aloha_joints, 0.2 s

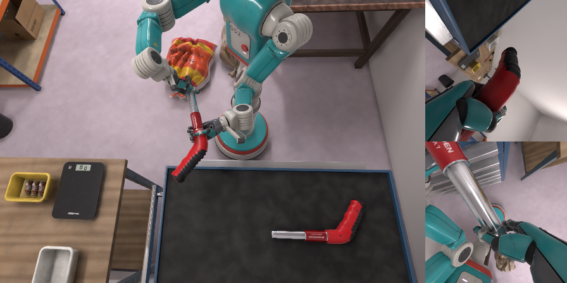R joints 98 9 -83 62 -59 104 -96, 310 37 1086, -84 39 -38, 34 -15 -93, 40, tips 43 29 75, 16 80 77, 3 79 82, -9 69 80, -20 62 71. L joints 24 -17 29 116 54 -57 125, 428 170 1116, 63 -16 76, -71 28 65, 0, tips 10 -27 79, 14 -40 80, 3 -34 79, -8 -38 80, -18 -39 71. Torso joints 407. Camera 516 388 1685, -18 -28 -94, -73 68 -6
[0.414, -0.304, 0.503, 2.030, 0.941, -0.991, 2.186, 0.00, 0.010, -0.027, 0.079, 0.014, -0.040, 0.080, 0.003, -0.034, 0.079, -0.008, -0.038, 0.080, -0.018, -0.039, 0.071, 1.711, 0.159, -1.440, 1.084, -1.028, 1.809, -1.669, 0.63, 0.043, 0.029, 0.075, 0.016, 0.080, 0.077, 0.003, 0.079, 0.082, -0.009, 0.069, 0.080, -0.020, 0.062, 0.071, 0.407]

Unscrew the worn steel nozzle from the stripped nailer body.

[0.421, -0.304, 0.503, 2.035, 0.923, -0.999, 2.206, 0.00, 0.014, -0.049, 0.066, 0.013, -0.026, 0.075, 0.003, -0.034, 0.079, -0.008, -0.038, 0.080, -0.018, -0.037, 0.071, 1.711, 0.160, -1.441, 1.084, -1.028, 1.809, -1.668, 0.36, 0.036, 0.069, 0.048, 0.018, 0.094, 0.065, 0.003, 0.097, 0.071, -0.011, 0.093, 0.068, -0.026, 0.079, 0.058, 0.407]
